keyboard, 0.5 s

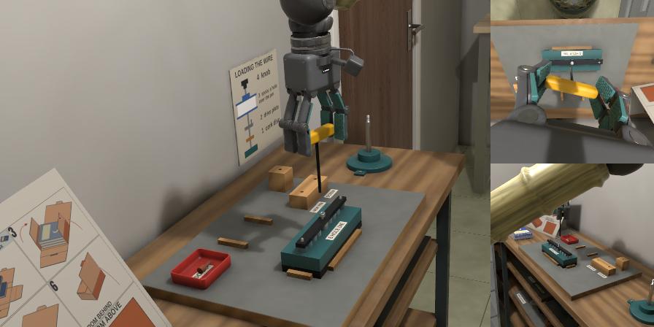R 87 340 979, 0 100 0, -73 0 -68, 79. Base. Camera 568, -3 36 93, 100 10 0

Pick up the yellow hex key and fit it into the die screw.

> d1 f8 s4 q2 x10
